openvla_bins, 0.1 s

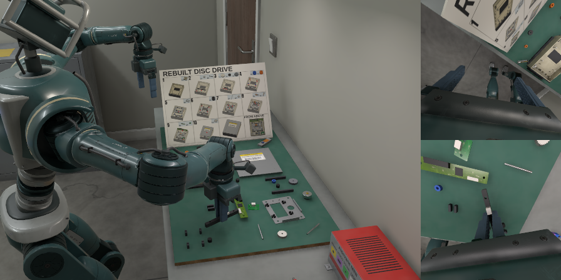R 31 207 1109, 3 89 46, 56 37 -74, 8. L -233 -188 1493, 3 89 46, 49 39 -78, 110. Base. Camera 762, -3 -88 -47

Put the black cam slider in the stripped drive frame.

123 120 139 129 116 123 0 128 128 128 128 128 128 255 128 128 128
